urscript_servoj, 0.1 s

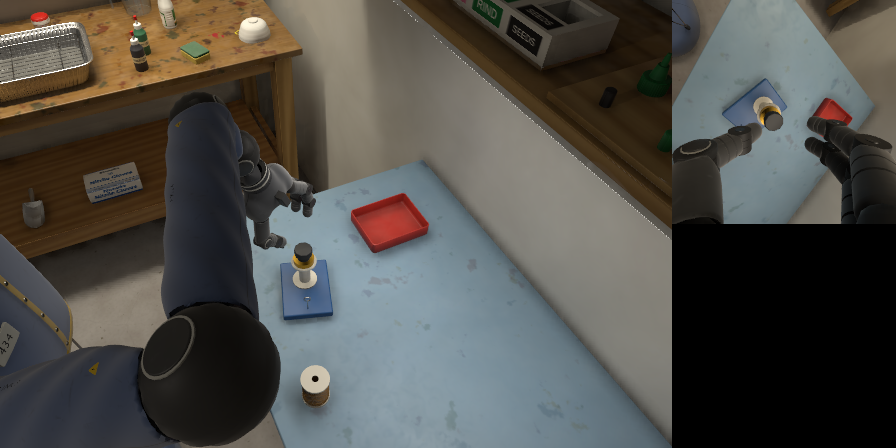R joints 122 17 -95 116 -71 9 148, 669 136 211, 31 20 -93, 64 68 36, 58, tips 0 -41 177, 15 40 178, -15 40 178. Torso joints 556. Base. Camera 612 -594 1017, 14 66 -74, 98 -20 1
servoj([2.1356, 0.2948, -1.6660, 2.0253, -1.2444, 0.1502, 2.5749])
rq_move(158)
set_thumb([0.000, -0.041, 0.177])
set_index([0.015, 0.040, 0.178])
set_middle([-0.015, 0.040, 0.178])
set_torso([0.556])
set_base([0.000, 0.000, 0.0000])

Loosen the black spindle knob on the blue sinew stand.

servoj([2.1310, 0.2924, -1.6674, 2.0259, -1.2530, 0.1443, 2.6135])
set_thumb([0.000, -0.041, 0.176])
set_base([0.000, 0.000, 0.0002])
